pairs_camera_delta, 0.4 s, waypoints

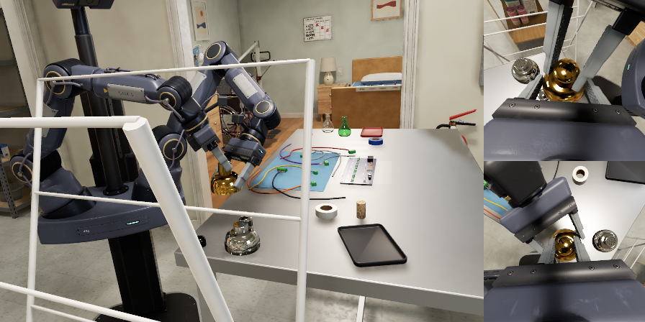R -43 7 974, 53 77 36, 24 28 -93, 35. L -40 52 989, -50 82 -27, -67 -17 73, 84. Camera 466, -9 -95 -30

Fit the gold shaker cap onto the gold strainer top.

R: position x=-1 y=-2 z=-1 rotation rx=+0.9 ry=+10.3 rz=+1.7 grip=-10 | L: position x=+0 y=-1 z=+0 rotation rx=-0.1 ry=-0.1 rz=+0.3 grip=-10
